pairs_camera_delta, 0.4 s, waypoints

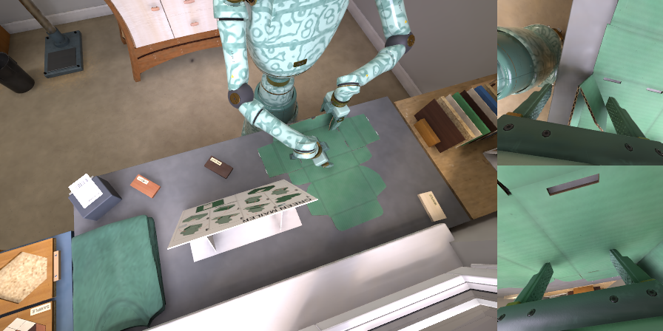R 322 -48 939, 61 8 79, -34 -87 35, 95. L 354 -210 987, -1 37 93, 35 87 -34, 91. Base. Camera 872, 0 -37 -93

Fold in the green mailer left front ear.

R: position x=+0 y=+1 z=+7 rotation rx=-0.2 ry=-0.9 rz=+0.1 grip=+1 | L: position x=-6 y=+7 z=-3 rotation rx=-0.2 ry=+0.1 rz=-0.5 grip=-69 | base forward=+0 left=+0 turn_left=+0.0
